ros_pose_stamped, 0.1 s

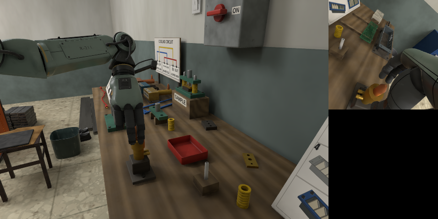R 497 260 137, 1 0 -100, 13 -99 0, 56, tips 19 19 149, 31 94 150, 8 94 150, -13 48 79. Camera 562 -252 396, 4 93 -35, 100 -5 -3
pose: {position: {x: 0.4971, y: 0.2603, z: 0.1366}, orientation: {x: 0.998, y: 0.065, z: 0.003, w: 0.001}}
gripper: {position: 0.0557}
thumb: {thumb_x: 0.0195, thumb_y: 0.0190, thumb_z: 0.1488}
index: {index_x: 0.0307, index_y: 0.0939, index_z: 0.1501}
middle: {middle_x: 0.0078, middle_y: 0.0937, middle_z: 0.1499}
ring: {ring_x: -0.0131, ring_y: 0.0483, ring_z: 0.0792}

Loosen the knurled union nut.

pose: {position: {x: 0.4968, y: 0.2610, z: 0.1266}, orientation: {x: 1.000, y: 0.011, z: 0.002, w: 0.002}}
gripper: {position: 0.0572}
thumb: {thumb_x: 0.0193, thumb_y: 0.0185, thumb_z: 0.1487}
index: {index_x: 0.0306, index_y: 0.0944, index_z: 0.1496}
middle: {middle_x: 0.0088, middle_y: 0.0942, middle_z: 0.1499}
ring: {ring_x: -0.0131, ring_y: 0.0483, ring_z: 0.0803}
